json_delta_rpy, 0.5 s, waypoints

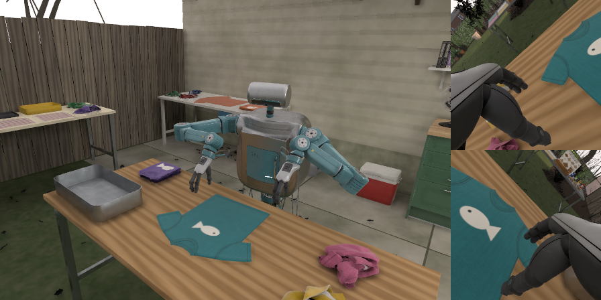R 517 -110 943, -1 0 -100, 100 -2 -1, 87, tips 15 -2 125, 21 97 126, 4 101 125. L 464 267 1000, 0 0 -100, -100 -3 0, 87, tips 16 3 125, 21 -98 126, 4 -101 125. Base. Camera 1456 695 1576, -76 -55 -34, -59 81 2

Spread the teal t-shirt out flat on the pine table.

{"right": {"position": {"x": 54.8, "y": -4.7, "z": -15.3}, "rotation": {"roll": 0.0, "pitch": -0.5, "yaw": -1.5}, "grip": 0.75, "thumb": {"thumb_x": 0.0, "thumb_y": 6.6, "thumb_z": -0.5}, "index": {"index_x": 0.0, "index_y": -7.3, "index_z": -0.5}, "middle": {"middle_x": 0.1, "middle_y": -10.0, "middle_z": 0.0}}, "left": {"position": {"x": 66.2, "y": -48.7, "z": -36.6}, "rotation": {"roll": -0.2, "pitch": -0.3, "yaw": 1.2}, "grip": 0.74, "thumb": {"thumb_x": 0.0, "thumb_y": -7.4, "thumb_z": 0.0}, "index": {"index_x": 0.0, "index_y": 7.3, "index_z": -0.5}, "middle": {"middle_x": 0.1, "middle_y": 10.0, "middle_z": 0.0}}}
